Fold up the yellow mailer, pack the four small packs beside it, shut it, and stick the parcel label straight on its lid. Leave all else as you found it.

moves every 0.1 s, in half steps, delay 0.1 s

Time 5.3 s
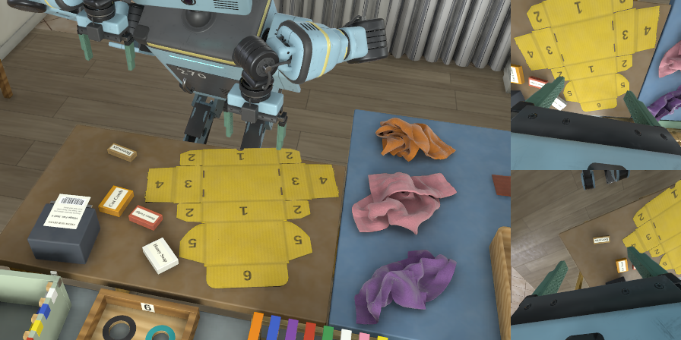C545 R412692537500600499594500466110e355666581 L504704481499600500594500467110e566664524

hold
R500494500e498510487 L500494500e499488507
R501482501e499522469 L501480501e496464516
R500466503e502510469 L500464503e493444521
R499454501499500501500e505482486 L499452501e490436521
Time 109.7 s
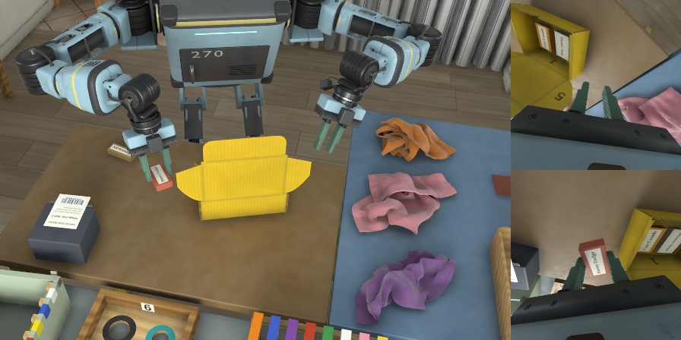C545 R448734481511597478590500544040e374690527 L545727500467587464590541515026e616696575

R602498515501528501500
R602500512501526499500
R599506512501522499500e594494471
R578528508500516500500
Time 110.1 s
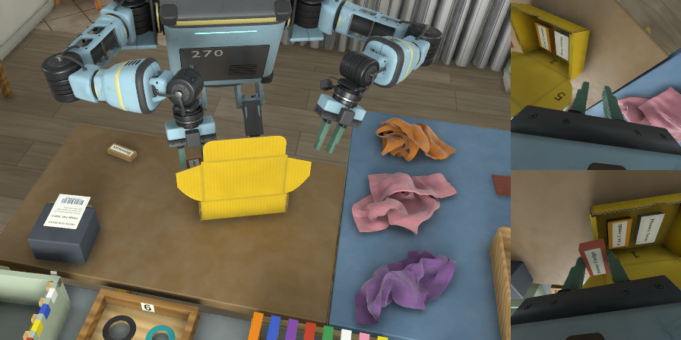C545 R470733485505597477597500523040e393689518 L546727500467587464590541515026e616695575

R552554500500508500500
R527572498501502499497
R510572498
R500554500499500499500
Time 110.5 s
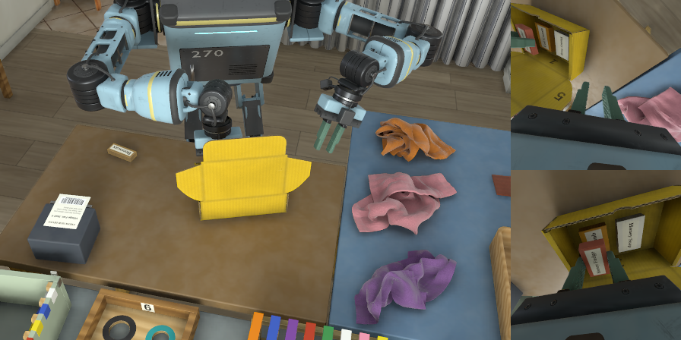C545 R483743485504597477599500516040e406694515 L546727500467587464590541515026e616695575

R500530500
R500514500
hold
hold
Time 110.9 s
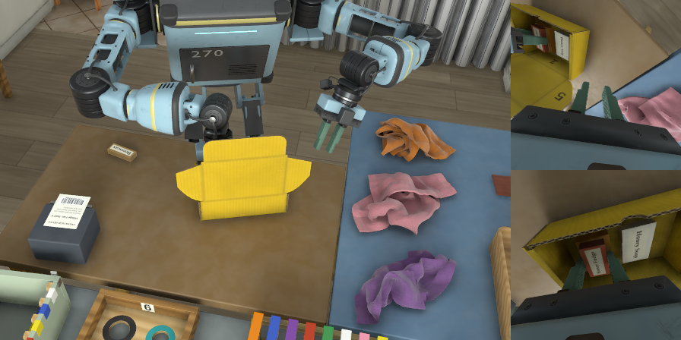C545 R483751485504597476599500516040e406698516 L545727500467587464590541515026e616695575

R500504500501500501509
hold
hold
R499472501
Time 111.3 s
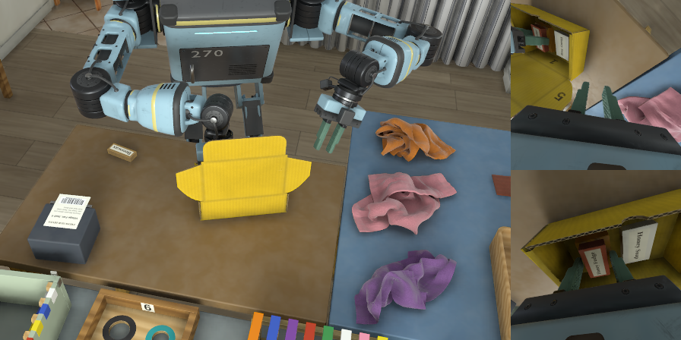C545 R483752485503597476599501516049e406698516 L545727500467587464590541515026e616695575

R497434506501500499497e497462497
R489420512500496500500e483452500
R475428520500490500500
R451456531500482500500
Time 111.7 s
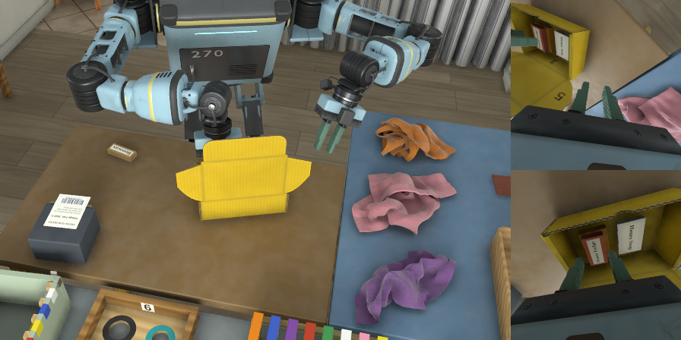C545 R482741487504597476599500517046e405692516 L546727500467587464590541515026e616695575

R429486539500472500500
R416504547500468500500
R412508548500466500500
R413508550500466500500e396502550
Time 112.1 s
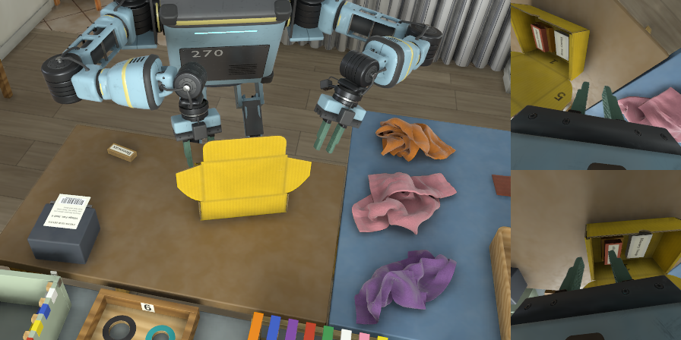C545 R468735495508597477594500535046e388691520 L545727500467587464590541515026e616695575

R413510550500466500500
R413508547500466500500
R413508547501466501500
R413510547501466501500
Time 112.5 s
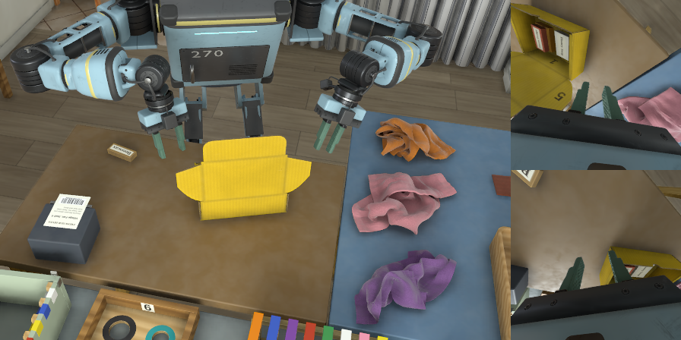C545 R448737505515597480581500558046e365692533 L545727500467587464590541515026e616696575

R415508548500466500500
R415508548500468500500
R413508547500468500500
R413508547499466501500
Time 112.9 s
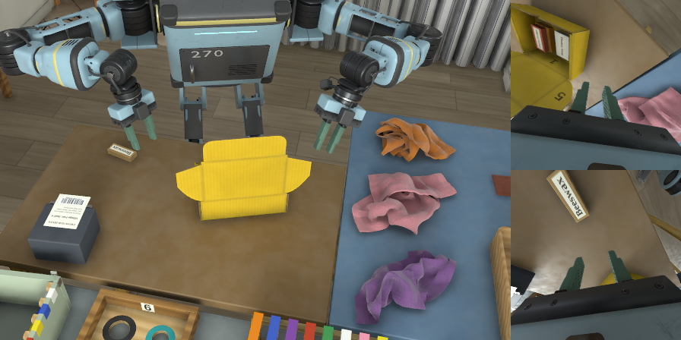C545 R429739516519597484564500577046e347692553 L545727500467587464590541515026e616696575

R415508545499466501500
R441506532500476500500
R476502513
R496502501501498501500
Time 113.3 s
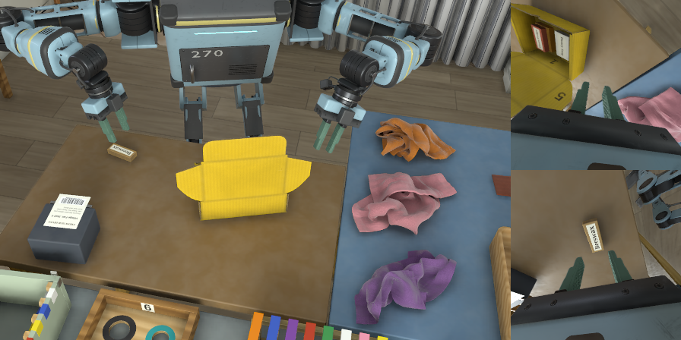C545 R413740525522597488546500589046e337690576 L545727500467587464590541514026e616696575

hold
hold
R499522501500498500500
R497552503500496500500
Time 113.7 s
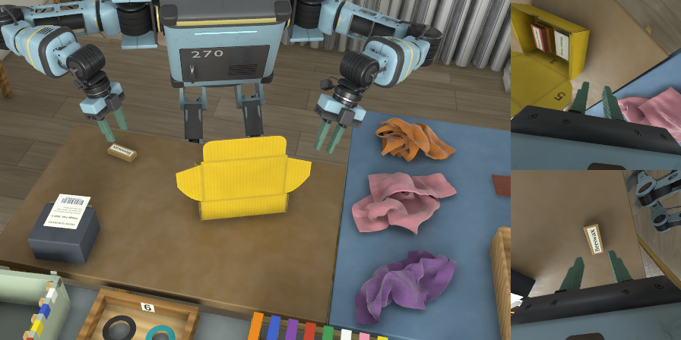C545 R411741526522597490544500590046e337690576 L546727500467587464590541515026e616696575

R496558504
R499546501
R500538500
R500536500500500500497
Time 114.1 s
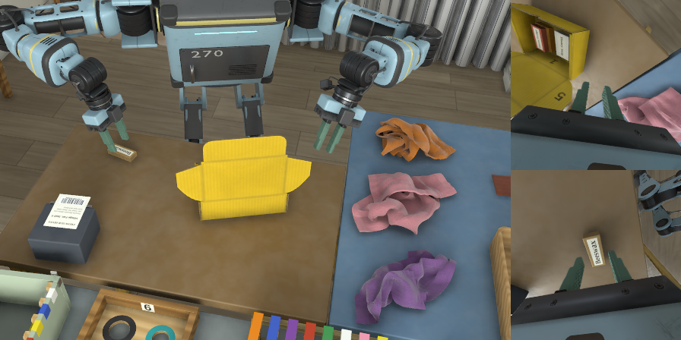C545 R411751526522597490542500591046e337692577 L545727500467587464590541515026e616696575

R500528500
R500514500500500500497
hold
R500500500500500500497
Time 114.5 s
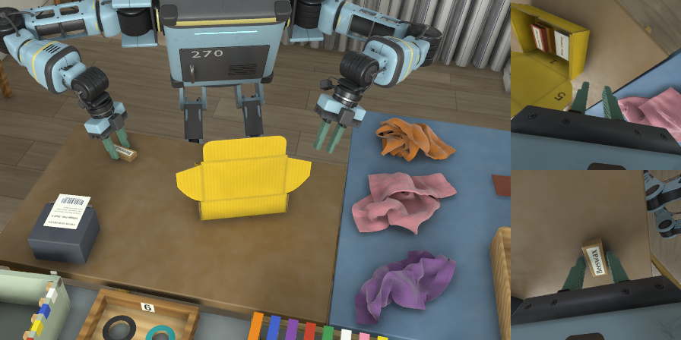C545 R411757526522597490542500591040e337693576 L545727500467587464590541515026e616696575

hold
R500500500500500500497
hold
R500500500500500500497
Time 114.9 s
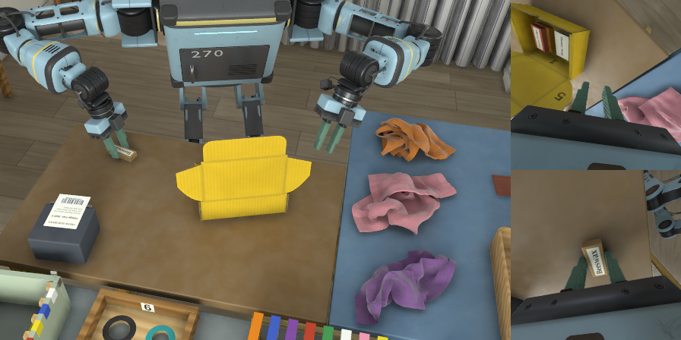C545 R411757526522597490542500591034e337693576 L545727500467587464590541515026e616696575

hold
R500500500500500500497
hold
R500500500500500500497
hold
R500498500
R501474499
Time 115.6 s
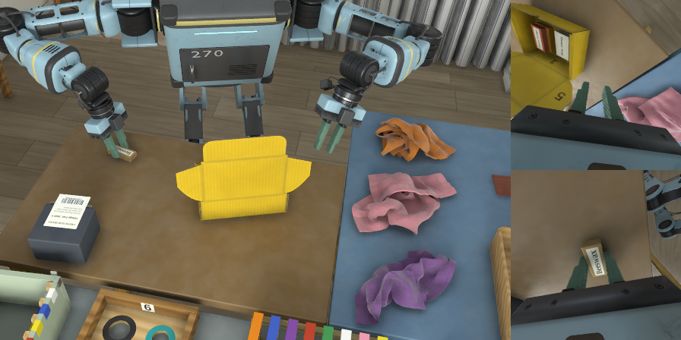C545 R411757526522597490542500591030e337693576 L545727500467587464590541515026e616696575

R504436499
R521424493500506500500
R541436484500514500500e515492447
R565460473500520500500
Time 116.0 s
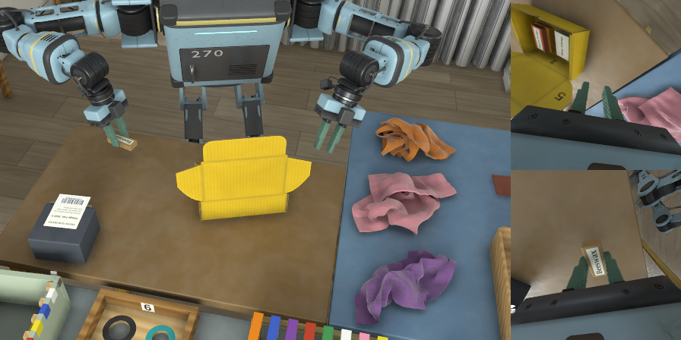C545 R414745525522597489545500589030e337692574 L545727500467587464590541515026e616696575

R584478462500526500500
R597488457501530501500
R598490459501532501500
R598488459500532500500
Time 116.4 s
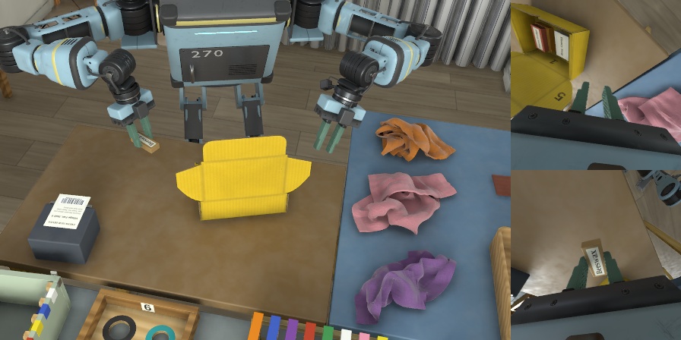C545 R433740517518597485563500578030e348692552 L545727500467587464590540515026e616696575

R597488457499532499500
R597488457500532497500e596494418
R598488459501532499500e602490426
R598490459500532500500e604490436
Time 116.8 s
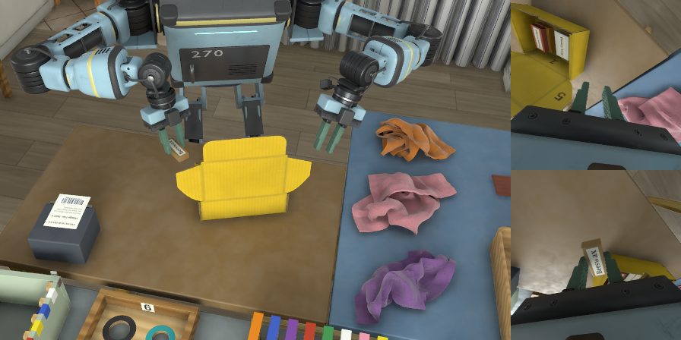C545 R455737507514597481580500560030e368692531 L545727500467587464590540515026e616695575

R598490459500532500500
R597488457500530500500
R597488457499530499500
R598488459499532499500
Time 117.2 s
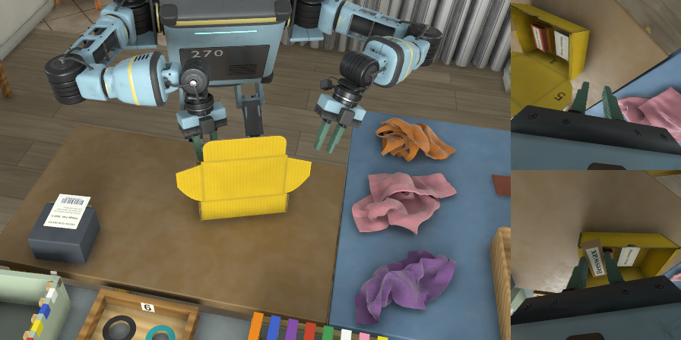C545 R476735498509597478592500540030e392690518 L545727500467587464590540515026e616695575

R598490459500532500500
R587504462500526500500e600492491
R569528472499518499500e578504497
R545554482499510499500e550524501
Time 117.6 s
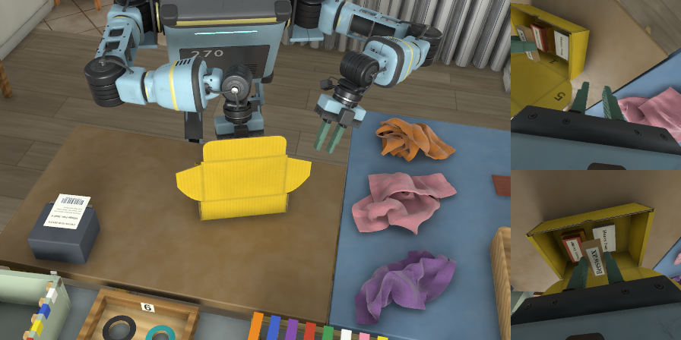C545 R495734491504597477598501520030e417689515 L546727500467587464590541515026e616695575

R525576491e526538502
R510574496
R501556499
R499532501
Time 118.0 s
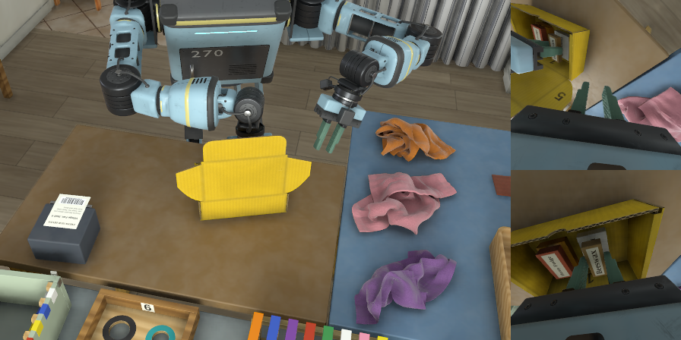C545 R502748488503597476599500516030e424695515 L545727500467587464590541515026e616695575

hold
hold
R500502500500500500509
hold
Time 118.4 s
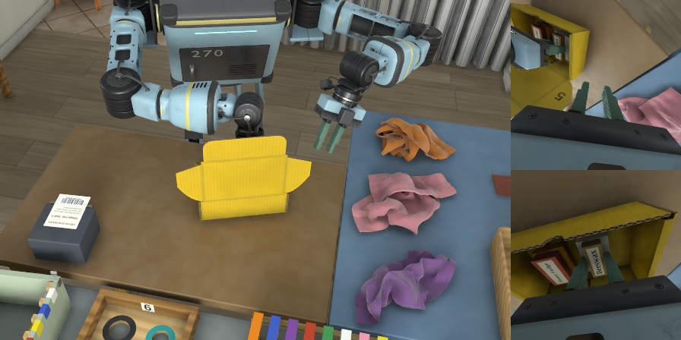C545 R502752488504597476599500516030e424698515 L545727500467587464590541515026e616695575

hold
R499478501
R497440503
R494412506501494501500
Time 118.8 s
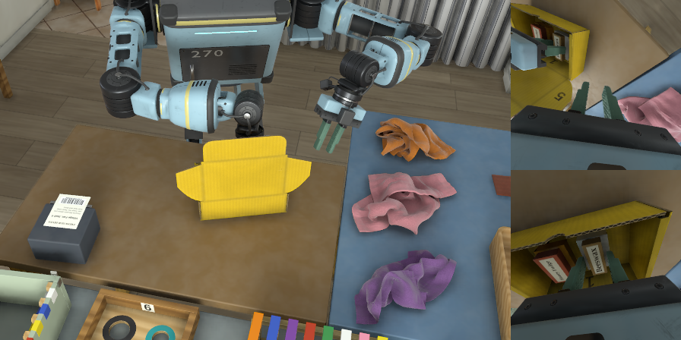C545 R502749488504597476599500516039e424697515 L545727500467587464590541515026e616695575

R489402509499486504500e490442499
R479406507496470510500e483436500
R469412506495452514495
R462416505495440517500
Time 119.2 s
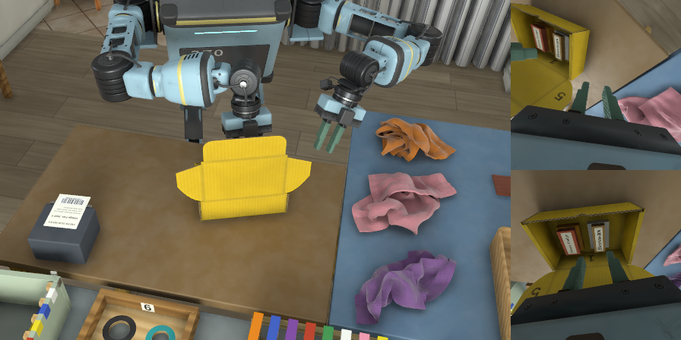C545 R498728490503597475594506533039e421685515 L545727500467587464590541515026e616695575

R458416504493436519500
R458418504492434520500 L476510493494498489500
R458418504492434520500 L436524486485496472500
R456420502493436519500e465452513 L411530480479494461500
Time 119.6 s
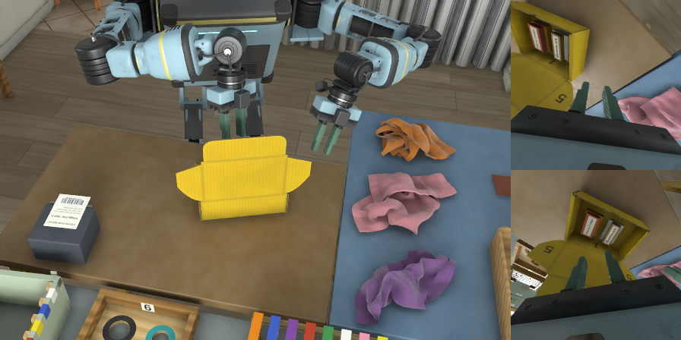C545 R489709491503596471566520572034e414675516 L542728499473588461592535514026e615696573

R455420501495436520506 L405530478478494457500
R465430499493442519500e472452517 L420534479478494462500e411500408
R477446492495452514515e478454517 L443544478481496471500e427506435
R490468485496466510500e489472512 L470556476487498479500
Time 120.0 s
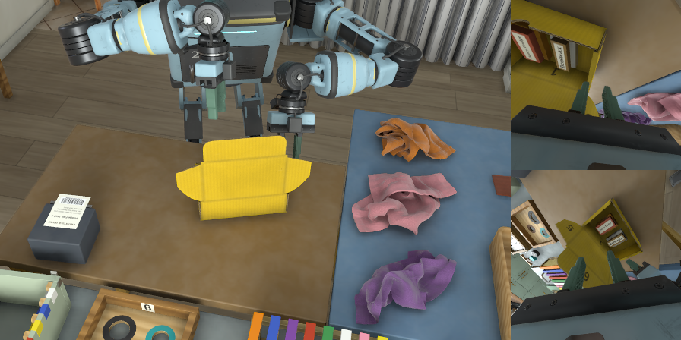C545 R481694491503595468529529591040e407664519 L525735495498585448598512515026e598696552

R501490476497478506512e503490503 L490568476494498486500
R507504470499484504500e511502497 L500556480497500492500
R509506470499488504511 L503532489499500496494
R509504473497488503500 L501514496
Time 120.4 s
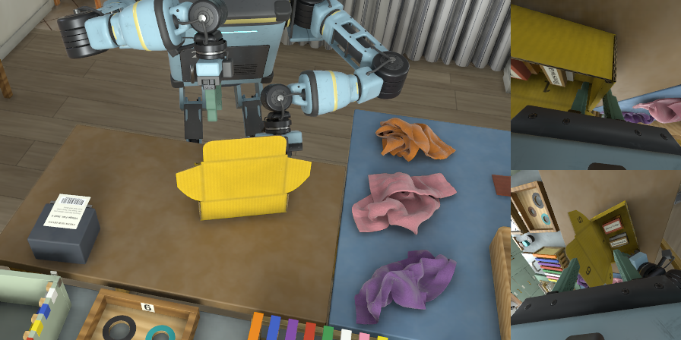C545 R481691485504595468507532594070e406661520 L521748490509581442599500516026e590701546

R508504472497488503512 L500510500500500500483
R508506469499488504500 L500506500
R508506469499488504512 L500506500
R509506470497488503500
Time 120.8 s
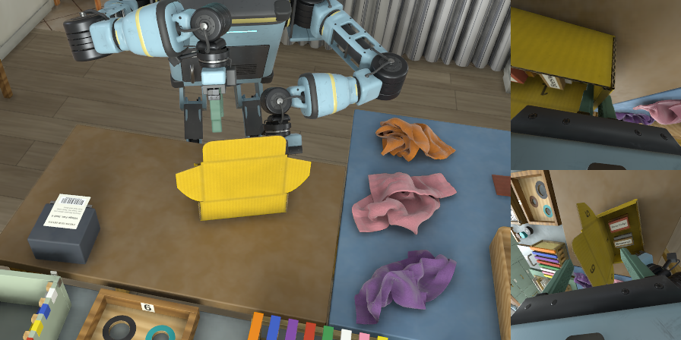C545 R482692479504594467497533594094e409662520 L521749489509581442599500516009e589702546

R509504470497488503511 L500506500500500500497
R509504470497488503500 L494506509
R507506470499490504500 L485506521
R504504479500492503500 L485506521
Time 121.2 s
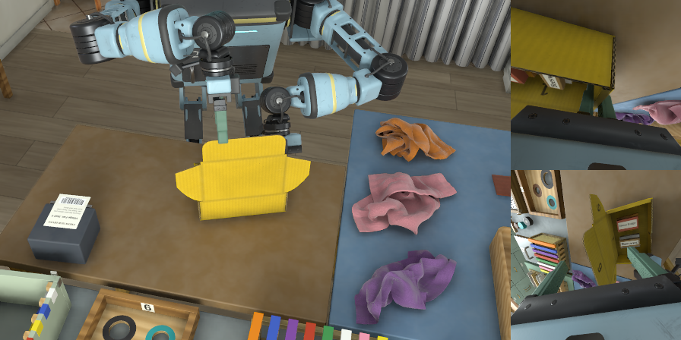C545 R484693473505594466489534593110e413664519 L521749490510581442599500516009e589703546

R503502491 L492506511
hold
hold
R500504497503500500500
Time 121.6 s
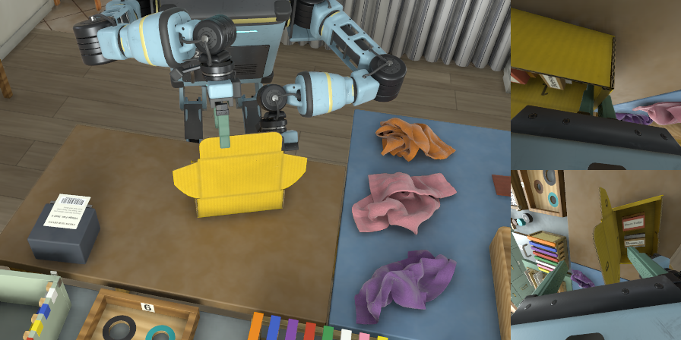C545 R485693471505594467485534593110e415664519 L519749492510581442599500516009e588703546

R501522487516500501500
R504542479530498504500
R504552473535498506500
R505552474535498506500
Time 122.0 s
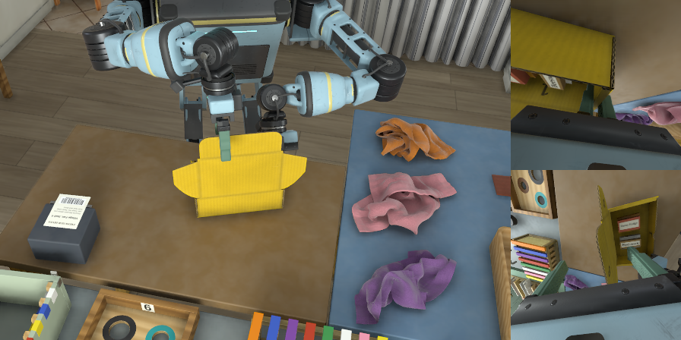C545 R485700467503598481484519597110e420667518 L519749493510581442599500516009e588703546

R505542480528500505500
R504534484521500504500
R501530484517500503500
R500530489511500503500
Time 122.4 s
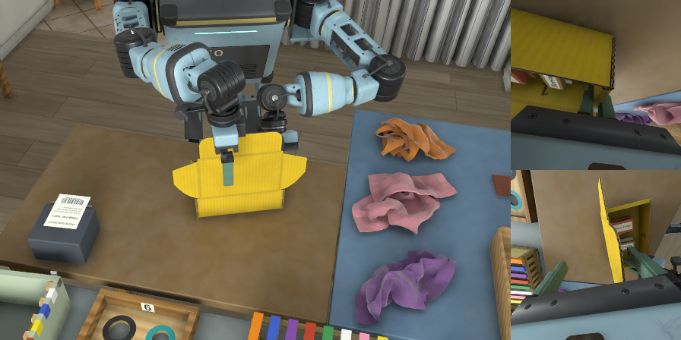C545 R486708464500600503483497598110e436671519 L519749493510581442599500516009e588703546

R499530499501500501500
R497530509493500499500
R495524514483500497500e412512482
R495514520476500496500e408502486
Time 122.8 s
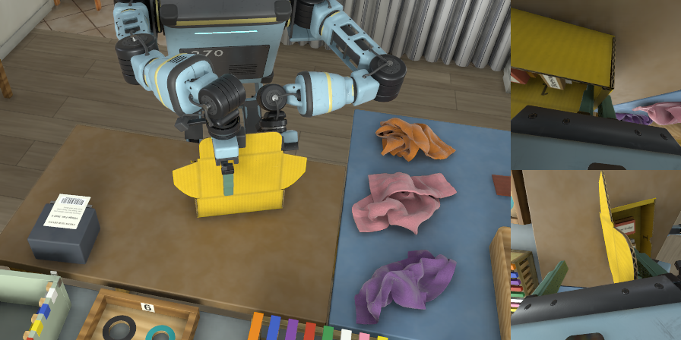C545 R486715464499600502482498598110e436675518 L519749493510581442599500516009e588703546

R495514526474502495500
R495522526470502493500
R495534523465500494500
R496548516462500494500
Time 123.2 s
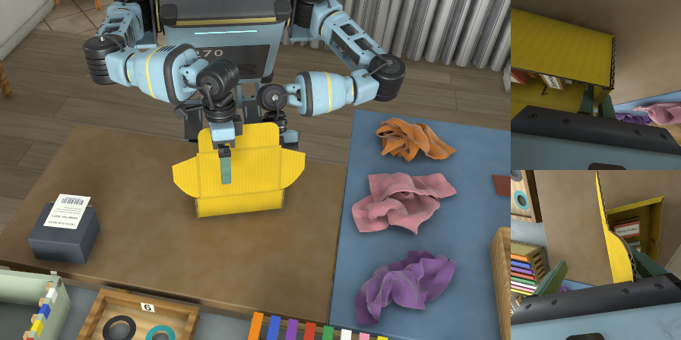C545 R485715470503598480483520596110e418675516 L519749493510581442599500516009e588703546

R499564507464500491500
R501566493472498492500
R503556483477498495500
R502542477480500495500e493518499
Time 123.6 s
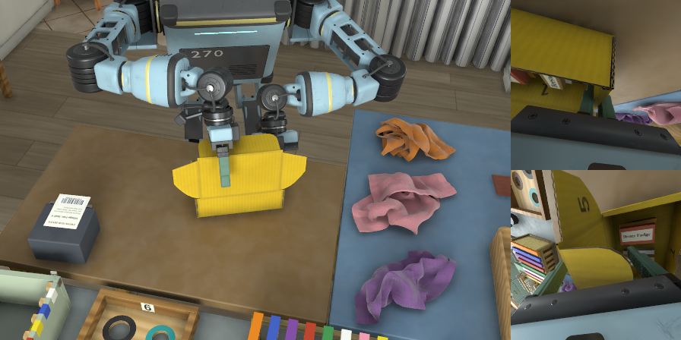C545 R485727471507590458484543589110e407680516 L519749493510581442599500516009e588703546

R504528476482500496500
R504514473480500495500
R502510477482500496500
R501510487490500499500
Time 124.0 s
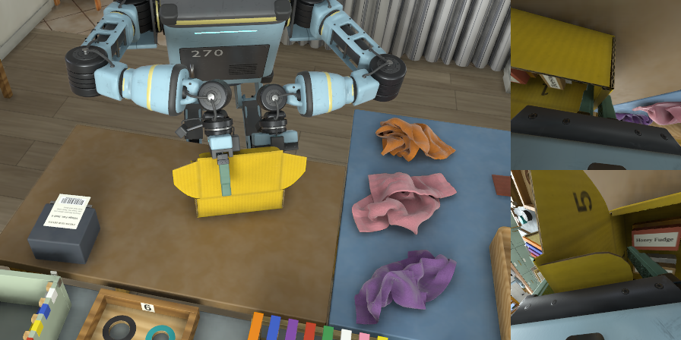C545 R486731467510583445486556582110e406683516 L519749493510581442599500516009e588703546

R501512493
hold
hold
R496490518516500501500
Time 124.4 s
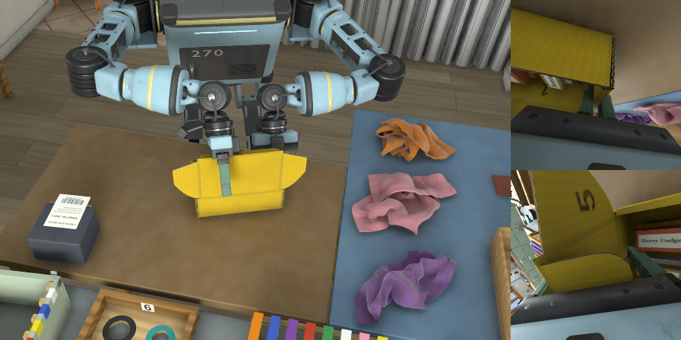C545 R486730466510581443486558580110e406683516 L519749493510581442599500516009e588703546

R492464540531500505500 L500506500500502500517
R492434534534500505500
R490424521533498504495 L500498503500500503500
R466432506532496492500 L500456514503500514500
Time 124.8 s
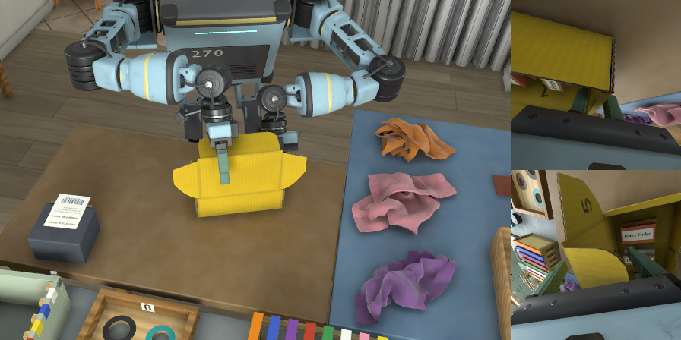C545 R484721472507592461484539591110e407679516 L519750493509581442599500516026e588703546

R438448493534496480486e445494511 L503418525506502523500e540464522
R416460483535496472500e427508513 L516414524507520515500
R413466480532494470489e431516514 L531428519507540504500
R429478481526494475500 L547440515508554497500
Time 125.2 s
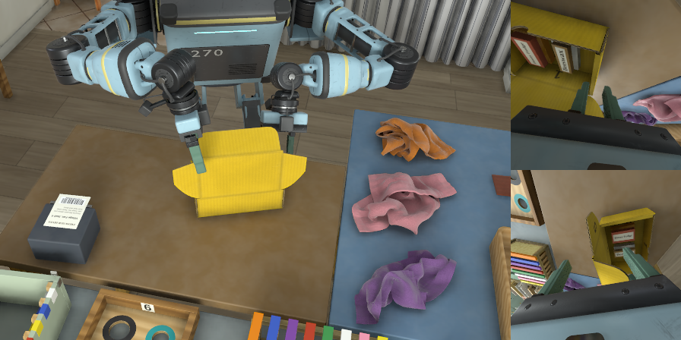C545 R470710470522596486485517597089e397677518 L521735497494584446599510506026e596697550

R446488487521496481480 L555446512510562490500
R467496491514498486500 L554446508508566489500
R477504492513498490475 L550448503505568489500
R481506493510498493500 L539452494503568489500
